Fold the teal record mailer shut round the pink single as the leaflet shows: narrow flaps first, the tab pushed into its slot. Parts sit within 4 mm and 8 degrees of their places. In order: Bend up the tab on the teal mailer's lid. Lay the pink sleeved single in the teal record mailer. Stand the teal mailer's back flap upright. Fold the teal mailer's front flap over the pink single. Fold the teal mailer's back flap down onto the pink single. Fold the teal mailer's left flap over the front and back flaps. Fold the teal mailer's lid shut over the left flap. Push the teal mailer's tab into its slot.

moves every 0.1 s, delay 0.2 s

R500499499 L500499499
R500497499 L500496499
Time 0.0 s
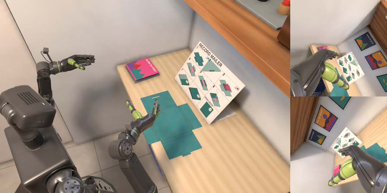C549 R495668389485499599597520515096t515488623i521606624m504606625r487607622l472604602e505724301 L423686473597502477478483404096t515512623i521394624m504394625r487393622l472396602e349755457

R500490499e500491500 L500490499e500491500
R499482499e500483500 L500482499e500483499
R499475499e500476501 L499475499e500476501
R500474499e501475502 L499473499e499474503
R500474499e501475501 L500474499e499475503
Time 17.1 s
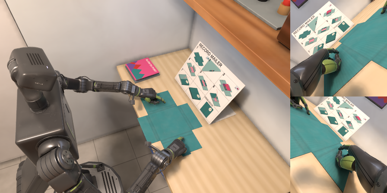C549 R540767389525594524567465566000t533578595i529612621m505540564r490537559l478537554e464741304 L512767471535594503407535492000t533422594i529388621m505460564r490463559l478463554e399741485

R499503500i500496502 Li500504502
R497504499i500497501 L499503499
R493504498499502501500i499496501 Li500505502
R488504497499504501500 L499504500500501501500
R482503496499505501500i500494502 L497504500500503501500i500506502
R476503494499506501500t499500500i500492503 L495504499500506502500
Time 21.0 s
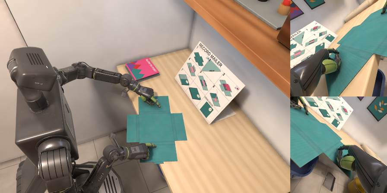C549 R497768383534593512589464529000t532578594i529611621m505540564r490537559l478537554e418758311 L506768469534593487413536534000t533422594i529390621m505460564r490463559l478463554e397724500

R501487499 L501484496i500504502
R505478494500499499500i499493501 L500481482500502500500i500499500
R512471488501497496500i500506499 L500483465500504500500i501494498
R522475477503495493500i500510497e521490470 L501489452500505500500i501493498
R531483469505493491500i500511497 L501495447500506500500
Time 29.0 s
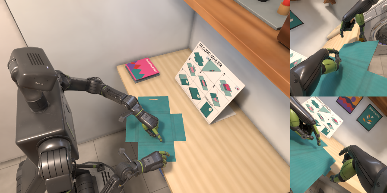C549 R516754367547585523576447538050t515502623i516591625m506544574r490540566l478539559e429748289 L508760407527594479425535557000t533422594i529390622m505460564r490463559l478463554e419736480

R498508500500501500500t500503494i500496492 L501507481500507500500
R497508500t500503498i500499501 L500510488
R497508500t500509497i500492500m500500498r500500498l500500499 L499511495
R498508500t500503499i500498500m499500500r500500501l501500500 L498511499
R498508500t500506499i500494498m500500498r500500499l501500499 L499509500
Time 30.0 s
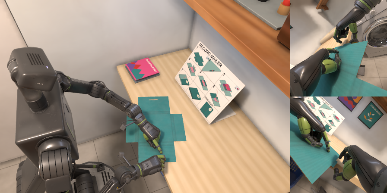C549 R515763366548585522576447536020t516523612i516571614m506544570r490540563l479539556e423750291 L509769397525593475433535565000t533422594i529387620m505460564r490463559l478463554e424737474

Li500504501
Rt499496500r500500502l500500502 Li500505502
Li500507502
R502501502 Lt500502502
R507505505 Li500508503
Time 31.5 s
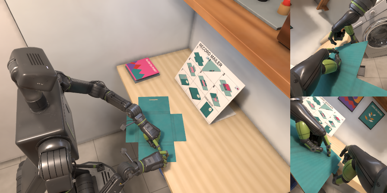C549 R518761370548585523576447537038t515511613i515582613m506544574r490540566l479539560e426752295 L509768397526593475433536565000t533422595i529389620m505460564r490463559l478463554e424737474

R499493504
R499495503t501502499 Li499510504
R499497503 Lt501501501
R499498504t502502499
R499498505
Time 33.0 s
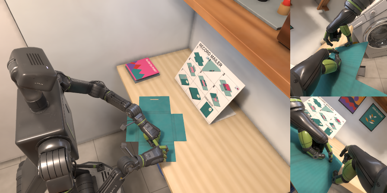C549 R517758375548585523576447537035t517513612i515582613m506544574r490540566l479539560e429754300 L509768397526593474433536565000t532422595i529390621m505460564r490463559l478463554e423737474

R500473494t498499501
R500476496t498500500
R500487498
hold
R499499500t499500500 Li500510504
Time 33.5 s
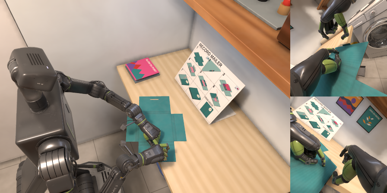C549 R517749373548585523576447537037t516511613i515582613m506544574r490540566l479539560e434752297 L509768397526593474433536565000t532422594i529390621m505460564r490463559l478463554e424737474

hold
hold
R491496508498500505500 L500502499
R483493516495500510500 L501498498i500510503
R480491520493499512500 L501491498
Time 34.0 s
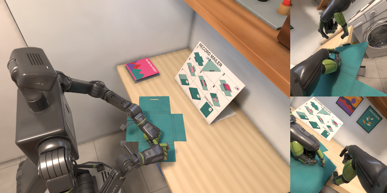C549 R517748373547585522577448537037t515511613i515582613m506544574r490540566l479539560e434752297 L509768397526593474433537565000t532422594i529390622m505460564r490463559l478463554e423737474

R481491519493499512500 L499486503502499501500i500508502
R487494512496500508500 L498485520501495500500i500503501
L496488539501492500500i500494498
L494493551500489500500i500491497
R498498500 L494496554500488501500i500492497
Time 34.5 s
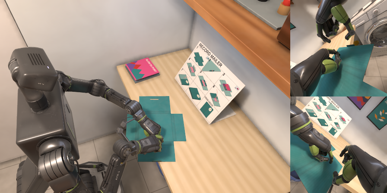C549 R509746381531594515585466540037t515511613i515582613m506544574r490540566l479539560e444754309 L509763402526594477429535562000t532422594i529400625m505460564r490463559l478463554e424736476

L495497555500488501500
R500499500 L495498554500489500500
L495498553500489500500
L495498554501488500500
L495497554501488500500
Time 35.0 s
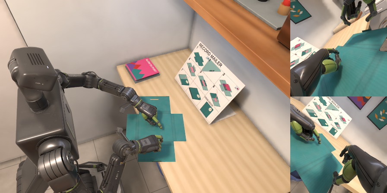C549 R508745381531594515585466541037t515511613i515582613m506544574r490540566l479539560e444754309 L507761431530594483418535545000t532422594i529390621m505460564r490463559l478463554e410733489

L495498553500488500500
L496498553500488500500
L496498550501489500500
L497498531500493500500
L498498510500497500500
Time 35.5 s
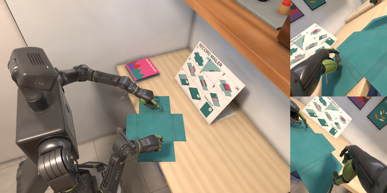C549 R508745381531594515585466541037t515511613i515582613m506544574r490540566l479539560e445754309 L506760460533594490410534526000t532422594i529390621m505460564r490463559l478463554e398727498

L499499500
L500499498
hold
hold
hold
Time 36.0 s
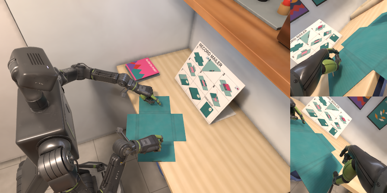C549 R508745381531594515585466541037t515511613i515582613m506544574r490540566l479539560e445754309 L505760466533594492409534522000t532422594i529390621m505460564r490463559l478463554e395726499

R500499499 L499499498
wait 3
Rt505502501i500504501m500500501
Rt529516503i500517503m499499515r500499505l500500501
Rt549537495i503540498m498529546r498509535l500500514
Rt551557479i507548490m498581544r493551554l492521540
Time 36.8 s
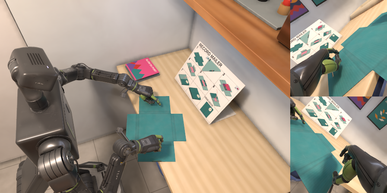C549 R509745381531594515585466541037t518512613i515584614m506544575r490540566l479539560e445754309 L505760466533594492409534522000t532422594i529390621m505460564r490463559l478463554e395726499

Rt526567465i510538485m499602514r493595532l481564537
Rt497559464i508519487m500577486r494595496l480580511
Rt483537478i505509492m501534482l487559490
Rt490514491i502503497m500507495l496522488
Rt494499506i502495505m500475515r501495504l500502498
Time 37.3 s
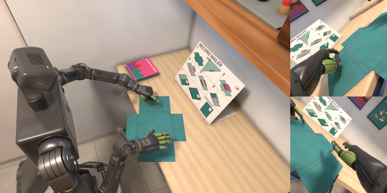C549 R509745381531594515585466541033t570593579i525638602m504644610r483635607l460607598e445754309 L505760466533594492409534522000t532422594i529390621m505460564r490463559l478463554e395726499

R499500499t491490513i502481516m500420512r503446522l504476512
Rt482484517i502476518m501397472r507403498l513436505
Rt476483512i502481513m501423444r507408456l517424472
Rt479488507r503449441l513448453
Rt490493503i500492504r500488462
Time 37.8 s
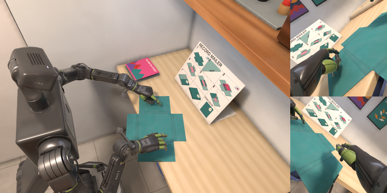C549 R509746381531594515585466540000t548589591i528621616m505552605r490565614l469572603e444754309 L505760466533594492409534522000t532422594i529390621m505460564r490463559l478463554e395726499

Rt496497500m500500493r501500489l503500483
Rt500497501m500501495r500501494
R499509500t500498500m500501495l501500498 L501502501500501500500
R498528501500501500500t500499500m500501497r500500498l500500499 L503509503500502500500
R497539502500502500500r500500499 L504513502
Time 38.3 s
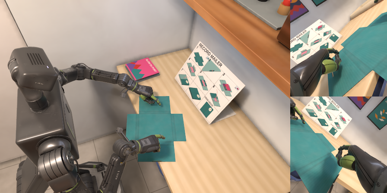C549 R509746381531594515585465540000t533579595i529610621m505540566r490537560l478537555e444754309 L505760466533594492409534522000t532422594i529390621m505460564r490463559l478463554e395726499

R497537501 L502514501500501500500
R498530500 L500512500
R499523499 L499509499
R499517500 L499506498
R499512500 L499507499
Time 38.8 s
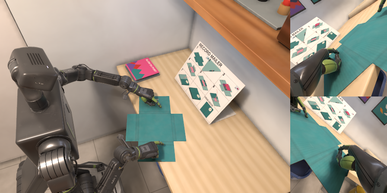C549 R508764382531594514585466539000t533578595i529610621m505540564r490538559l478537555e434756306 L507767467533594491409534524000t532422594i529390621m505460564r490463559l478463554e397727498

R500507499 L499507499
R500504499
Ri500497501e502499498 Li500503502
Li500504502
Ri501496501 Li500505502
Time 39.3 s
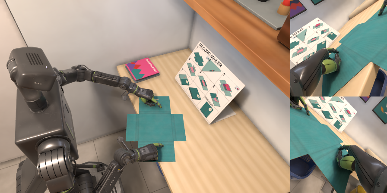C549 R508768382532593515585464539000t533578595i529613620m505540564r490538559l478537555e431756306 L507768467535593490410536524000t532421594i529387620m505460564r490463559l478463554e396728498

R501503499i501495502 L497505498501498502500t501501501
R501505499 L493505498501495503500i500506502
R506505499499497501500i500495502 L489505497501491503500
R514505499499492502500i500494502 L485505496501488502500i500508503
R524505500498487502500i500494502 L483505495501487502500t500502502e484517488
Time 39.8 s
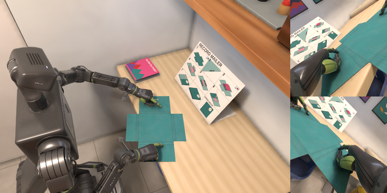C549 R508768382533593515585464539000t533578594i529612620m505540564r490538559l478537555e431756305 L505768466535593492409536520000t533421594i529386620m505460564r490463559l478463554e395729497

R530505501498483502500i500494502 L483505494501487502500i500509504
R532506502498482502500i499494502 L484505493500486502500i500510504
R531506503498483502500 L484505492500486503500t500502502i500511504
R524506503498487503500i499494503 L488505494501489503500i501510504
R513506501i499494503 L493506497
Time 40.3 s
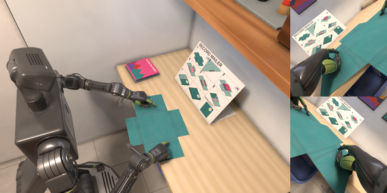C549 R521768384529593524571463560000t533578594i530610621m505540564r490538559l478537555e446748296 L497768464536593500407536497000t533422594i528387620m505460564r490463559l478463554e386738490

L497506499i501511504
Ri498494502 L498506500500500502500t500501502i501510503
Ri498495502 Li500511503
Ri498495502
Li500513504e499504494
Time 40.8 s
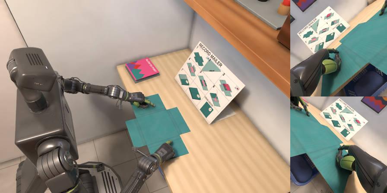C549 R525768384526593527565463566000t533578594i530610621m505540564r490538559l478537555e454742294 L495768463536593503407536490000t533422594i529387620m505460564r490463559l478463554e384742486

Ri497495502 Li500514504e497514482
Le497521472
L498506500i499514504e497522467
L498507501i499514504e499521464
Li499514504e501520462
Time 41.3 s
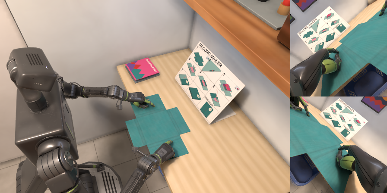C549 R525768384526593527565463566000t533578594i529610621m505540564r490538559l478537555e454742294 L495768463536593503407537490000t533422595i530389621m505460564r490463559l478463554e383747479

L497507501501499503500t499501500e503518460
Ri498494502 Le505515458
Li498515504e507513458
L498508502e506508470
Li497515505
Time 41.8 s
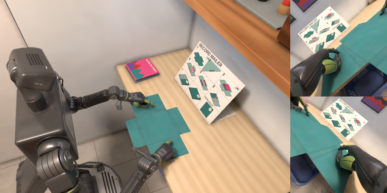C549 R525768384526593527565463566000t533578594i529610621m505540564r490538559l478537555e454742294 L495767462537593503408537490000t532422595i530389621m505460564r490463559l478463554e383757459

Ri497494502
L497508502500500504500t500500501
hold
L499507502t501500501
L501505502
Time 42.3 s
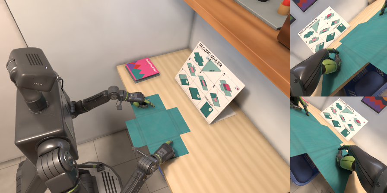C549 R525768384526593527565463566000t533578594i529610621m505540564r490538559l478537555e454742294 L495767462537593503408537491000t532422595i530389621m505460564r490463559l478463554e385759452

L503501502t501500500e505498509
Ri498493502 L502495502t500500499i497515504e505496516
L501489502e506496515
L501478502i498512502
Ri497493503 L500467504
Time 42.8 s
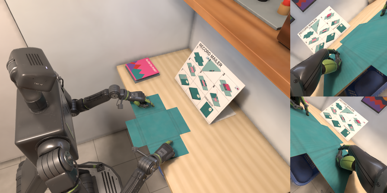C549 R525768384526593527565463566000t533578594i529610621m505540564r490538559l478537555e454742294 L496765463535594504407535491000t533422595i528398624m505460564r490463559l478463554e386758455

Ri497492503 L497468516500497500500i501492498
Ri498493503 L493476530500495500500i502489498
L489487542500493500500i502488497
L487493549500492500500i501491497
L487497551500492501500
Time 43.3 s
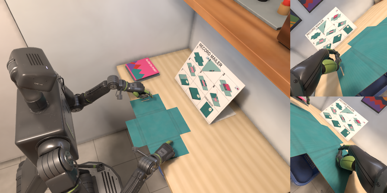C549 R525768384526593527565463566000t533578594i528610621m505540564r490538559l478537555e454742294 L494752471534594505407535486000t533422594i528397624m505460564r490463559l478463554e391756462

L487497551500492500500
L487497551500491500500
L487498551500491500500e494493513
L487498551500491500500e496493513
L487497551501491500500e497492514
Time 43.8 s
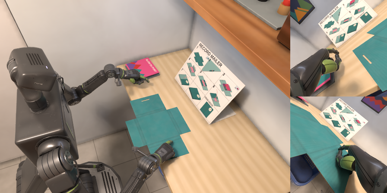C549 R525768385526593527565463566000t533578594i529610621m505540564r490538559l478537555e454742294 L487750499533594510411534471000t533422594i528390621m505460564r490463559l478463554e386752472

L487497551501492500500e498491515
L487497551501492500500
L488497550500491500500
L489497546500492501500
L493498529500495501500
